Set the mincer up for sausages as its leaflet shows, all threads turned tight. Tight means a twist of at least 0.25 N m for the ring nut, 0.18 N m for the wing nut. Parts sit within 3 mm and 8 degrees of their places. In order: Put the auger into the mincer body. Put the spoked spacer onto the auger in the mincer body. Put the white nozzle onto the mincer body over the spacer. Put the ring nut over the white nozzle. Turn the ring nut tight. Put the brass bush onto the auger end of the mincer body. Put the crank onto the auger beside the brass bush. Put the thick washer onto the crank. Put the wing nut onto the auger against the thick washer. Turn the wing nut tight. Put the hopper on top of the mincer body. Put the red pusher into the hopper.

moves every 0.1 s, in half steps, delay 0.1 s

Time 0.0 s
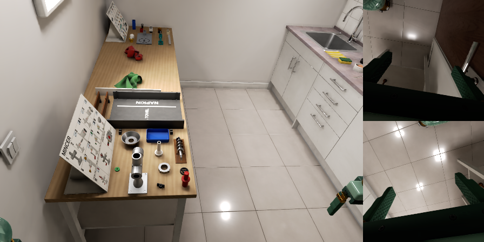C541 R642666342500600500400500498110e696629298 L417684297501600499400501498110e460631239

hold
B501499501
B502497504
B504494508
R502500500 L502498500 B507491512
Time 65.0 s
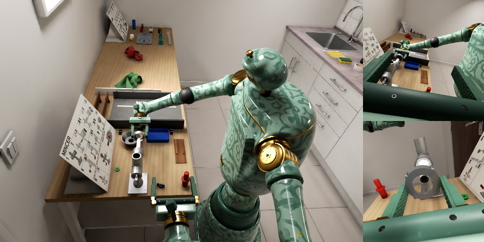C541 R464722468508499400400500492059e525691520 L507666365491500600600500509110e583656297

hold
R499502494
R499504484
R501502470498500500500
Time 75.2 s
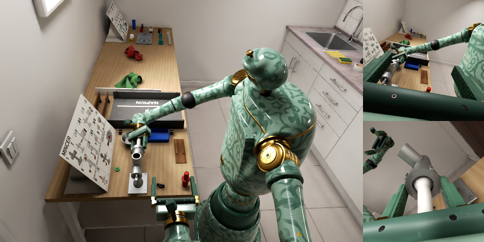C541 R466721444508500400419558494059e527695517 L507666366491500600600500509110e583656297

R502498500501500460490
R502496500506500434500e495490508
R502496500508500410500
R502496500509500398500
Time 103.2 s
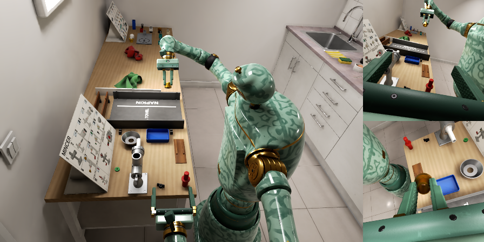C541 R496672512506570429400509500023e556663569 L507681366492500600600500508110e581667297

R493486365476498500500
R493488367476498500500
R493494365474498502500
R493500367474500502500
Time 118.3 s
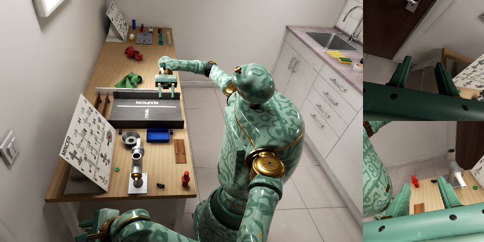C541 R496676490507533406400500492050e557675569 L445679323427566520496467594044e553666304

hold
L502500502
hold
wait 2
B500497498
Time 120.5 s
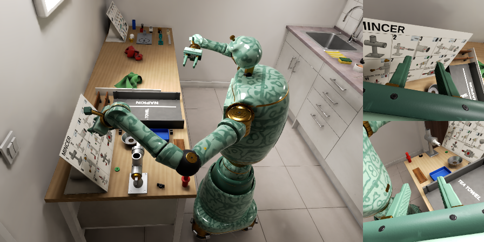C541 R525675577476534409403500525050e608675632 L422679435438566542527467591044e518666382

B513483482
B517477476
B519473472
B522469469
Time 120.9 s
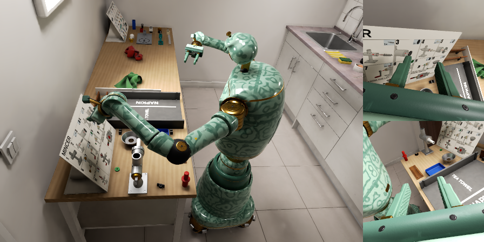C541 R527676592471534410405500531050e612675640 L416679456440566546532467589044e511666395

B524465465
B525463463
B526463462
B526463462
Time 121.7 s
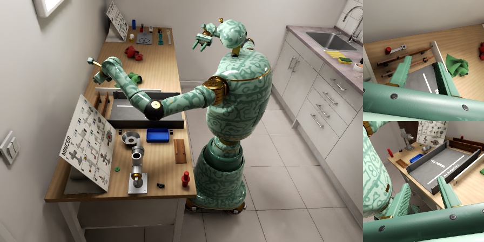C541 R542676644452534419414500551050e637675673 L405679536452566558550467580044e483666458

B514480480
B510486486
B505493492
hold
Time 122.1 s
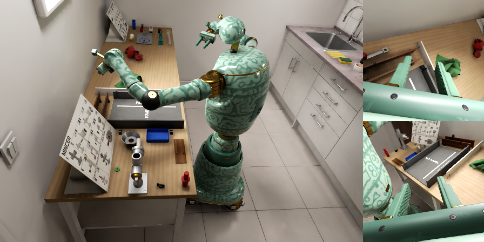C541 R547676655449533421416500555050e643675679 L404679552454566560554467578044e479666471

R501496494
hold
hold
hold
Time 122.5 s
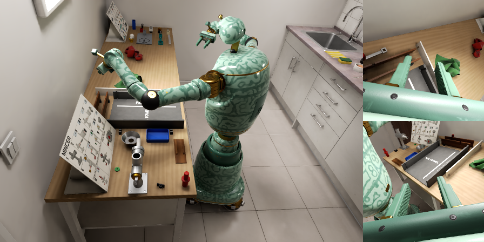C541 R547676654449534421416500555050e643675679 L404679552454566560554467577044e479666471

hold
hold
hold
hold
R500502500 L500502500
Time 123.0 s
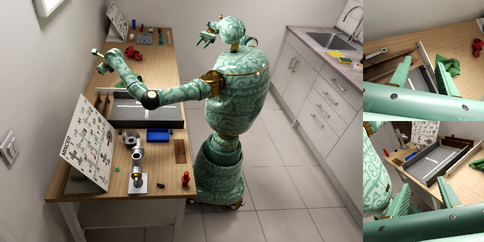C541 R547676654449534421416500555050e643675679 L405679552454566560554467577044e479666471

R500512500e498518502 L500514500e498518502
R500528500e496538504 L500528500e494536501
R498542502e496550504 L498544502e492550501
R498548502e498550504 L498552502e494554499
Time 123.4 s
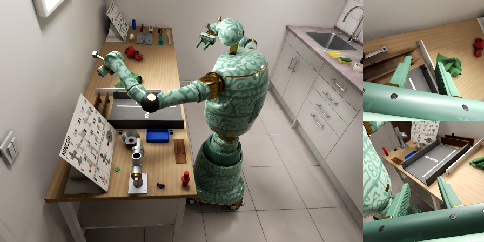C541 R546681654449534421416500555050e642681680 L404685552454566560554467578044e478673471

R500550500498500500500e500546504 L500552500500500498500e494552499
R502548498e502544504 L502548498e494550499
R500542500e500540504 L500542500e494546499
R500536500e500534504 L500536500e494540498
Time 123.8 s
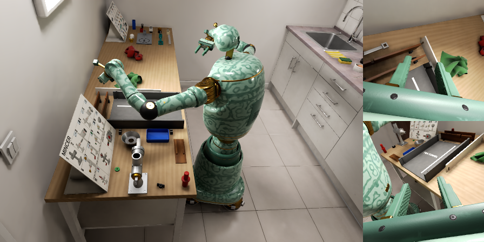C541 R546692654449533421416501555050e643691680 L404696552455566560553466578044e477684470

R502536500e502534504 L500536500e494540498
R502536500e502534504 L500538500e494544498
R500538500e502532504 L500538500e494544498
R500538498e502530504 L502538498e494542498
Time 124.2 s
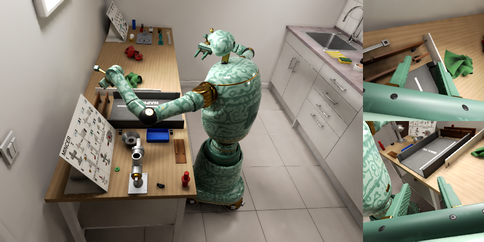C541 R546700654449533421416501555050e643698681 L404704552455566560553466578044e476693470

R502536498e502528504 L502536498e494542498
R502536498e504526504 L502536500e494542498
R502538500e504524504 L502538500e494544498
R502540500e506520502 L502536498500500502500e494544496
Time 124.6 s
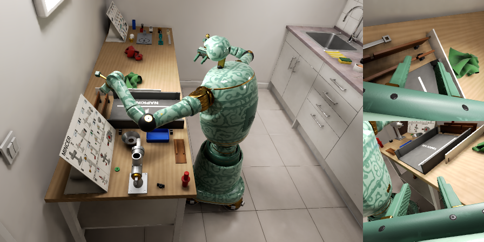C541 R546707654449533421416501555050e644702682 L404711552455566560553466578044e475699469

R504532498e508510503 L502530498e494546498
R504520496e506500501 L502518498e494538499
L504506498e496522502
R504500498502500502500
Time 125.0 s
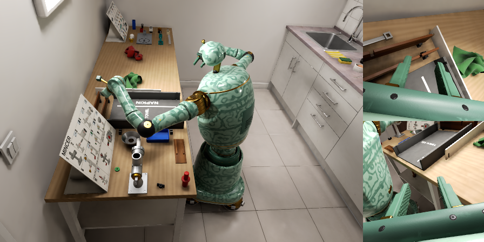C541 R546713654449533421416501555050e645704682 L404717552454566560554467578044e474709469

L502498498
R502502498500500500500
R500502500
R500500500
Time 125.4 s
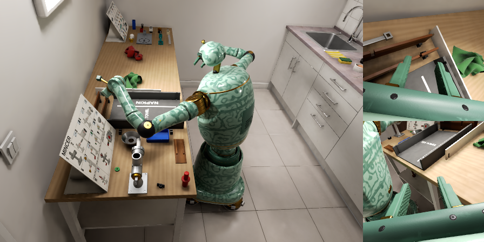C541 R547713654448534421416500555050e646703682 L404717552454566560554467578044e474709469

L491504493496492498500
L475512484491482493500
L458522474483470489500
L447528467477460484500
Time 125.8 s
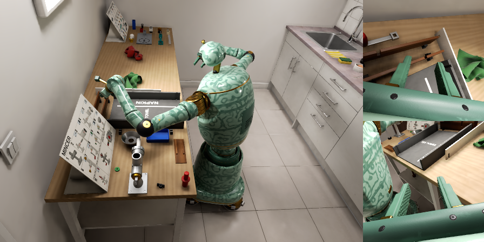C541 R547713654448533421416500555050e646703682 L400719549451572549542470585044e471709472

L441528463473456484500
L441528463473454484500
L443528461473454484500
L445530461473454484500e472464566
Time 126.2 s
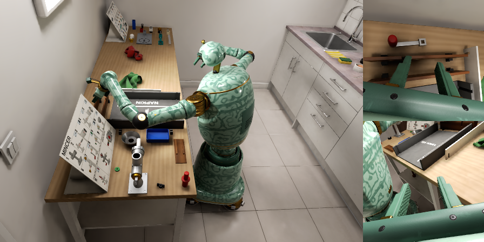C541 R547713654448534421416500555050e646703682 L389725542449583523514482597044e466708482

L447532459475458486500e477462564
L451532458481466488500e481468559
L461536461487478493500e489482539
L469536465492488497500e494494522
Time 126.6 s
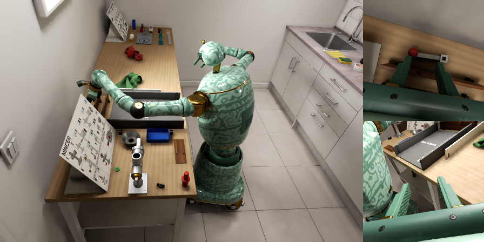C541 R547713654448534421416500555050e646703682 L377733533456590495485498599044e460701497

L478530472e497502508
L488522481
L495510490
hold
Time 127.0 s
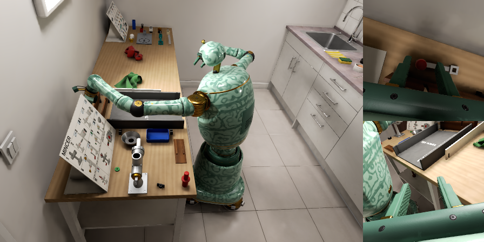C541 R547713654448534421416500555050e646703682 L374738529457590493483500599044e460701498

L500498500
hold
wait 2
L500524500
L500546500500498500500
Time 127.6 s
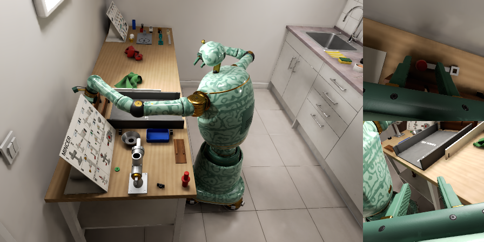C541 R547713654448533421416500555050e646703682 L374739529457590493483500599044e460702498

L500554498
L502548500
L502536500498500500500
L500524498
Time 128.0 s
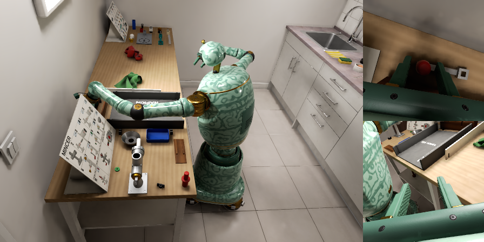C541 R547713654448533421416500555050e645703682 L374749529457590492482500598044e460706497

hold
L502502500
L502498500
hold
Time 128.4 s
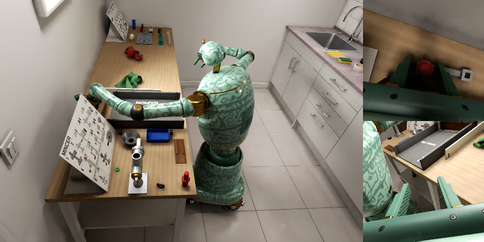C541 R547713654448534421416500555050e646703682 L374751529457590491482501598044e460707497

hold
hold
hold
L500496498
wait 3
L500500500500500500460
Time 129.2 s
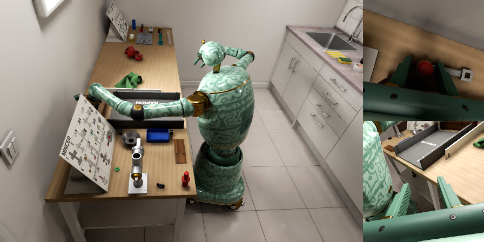C541 R547713654448533421416500555050e646703682 L374751528457590491482501598044e460707497

L500500500500500500460
L502498500500500500467
L502498500
hold
hold
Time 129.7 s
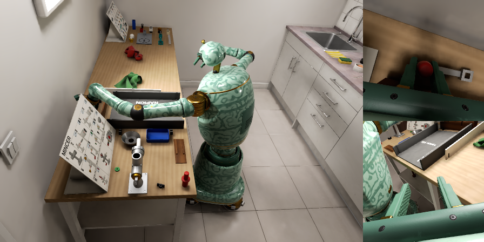C541 R547713654448533421416500555050e646703682 L374751528457590491482501598024e460707497

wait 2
L500486500
L500470502
L499444506
L501422512
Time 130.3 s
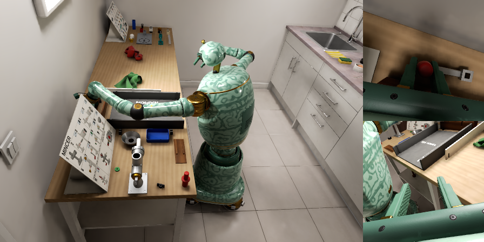C541 R547713654448534421416500555050e646703682 L373747529457590491482501598024e460706498

L505408514500506500500
L514406519500514498500
L548422530499534492500
L587440543497554488500
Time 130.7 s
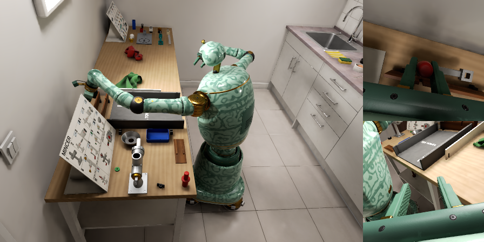C541 R547713654448533421416500555050e646703682 L377727534458591496494501600024e460696499

L612460548499558490500
L623476546501550492500
L627488547501544492500
L628492547501540492500
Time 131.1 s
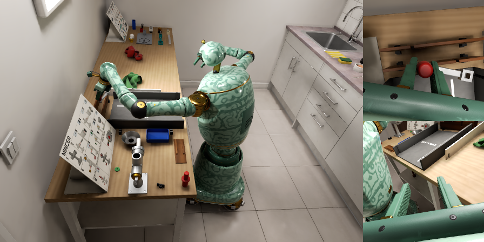C541 R547713654448533421416500555050e645703682 L399721543463593509528502596024e463695488

L629496545501538494500
L629498545502536496500
L629500545502536496500
L631502545502538498500e507500487
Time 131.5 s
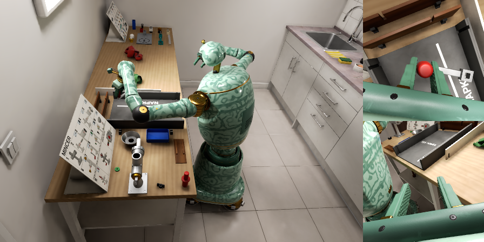C541 R547713654448533421416500555050e645703682 L425720553469593519553501585024e467696480

L631504545502540498500e505496490
L629504545504542500500
L628506547506550502500
L625506545508554503500
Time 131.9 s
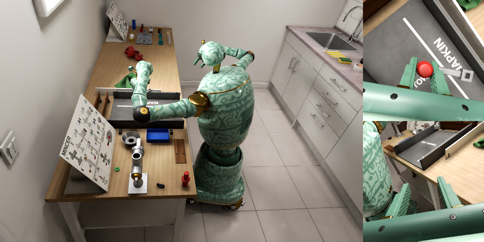C541 R547713654448533421416500555050e645703682 L455721563476592530579500562024e467696479

L597504534508552505500
L562502521508544505500
L531502511506528501500
hold
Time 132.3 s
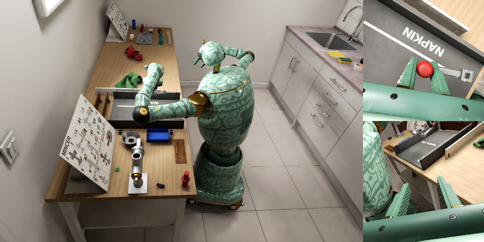C541 R547713654448533421416500555050e646703682 L469722568483590540593501536024e467697480

hold
hold
R502496498 L502494500
R502484498e500502500 L502484498500500502500e502492500
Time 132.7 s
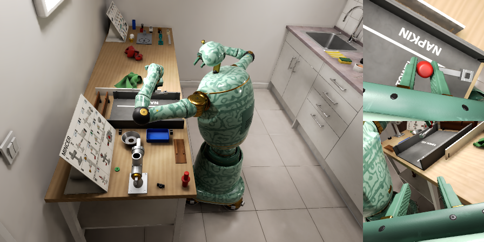C541 R547713654448533421416500555050e646703682 L470721569485590541594500534024e467697479

R502470498e496506500 L504470498e504480500
R504458496502500500500e494506499 L504456496e508470501
R504450498e490504499 L502448498502500500500e510464501
R502444498e488498499 L502444498e510458501
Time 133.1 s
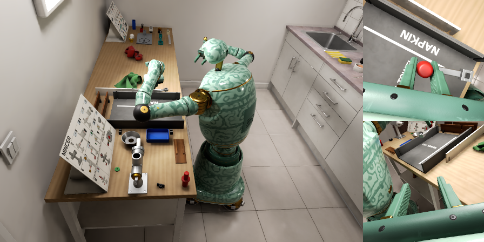C541 R548704654448534421416499555050e644704682 L470713568484590541594501534024e468691479

R500452498500500502500e488492497 L502452498e508462501
R500458500e490486495 L500458500e508462501
R500460500e492480495 L500458500e510460501
R500458498e492476495 L502456500e510460501
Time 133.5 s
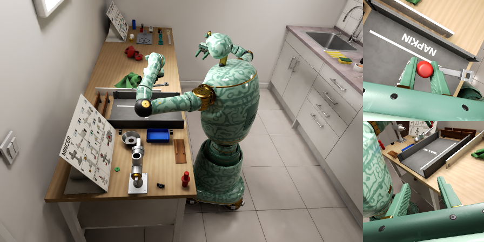C541 R547695653448533421416499555050e642701681 L470703568484590542594500534024e470683480

R500458498e492474495 L502458498e510460499
R500458500e492472495 L500458498e510460499
R500458500e492470495 L498456500e510458501
R500456500e492468495 L500456500e510458501
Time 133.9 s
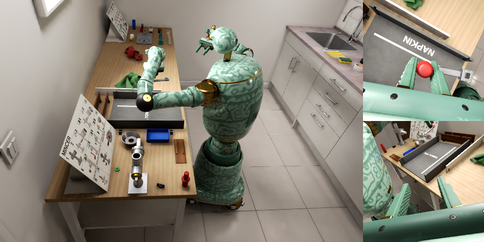C541 R547687653448533421416499554050e641697680 L470695568485590542594500534024e472676479

R500458500500500498500e494468496 L500460500e508460501
R500464500e494470496 L500464500e508462501
R498466500e495472494 L500464500e508464501
R498470500e499470492 L500468500500500500500e508466499
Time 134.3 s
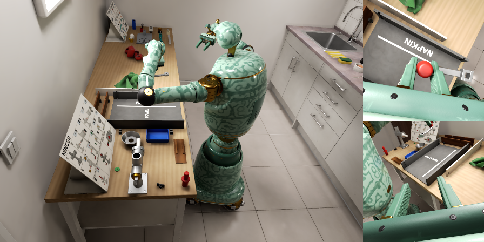C541 R547679654449534421416500554050e640690679 L470687569484590542594500534024e474668479

R500480500e501474494 L500480500e508474499
R500494502
hold
hold
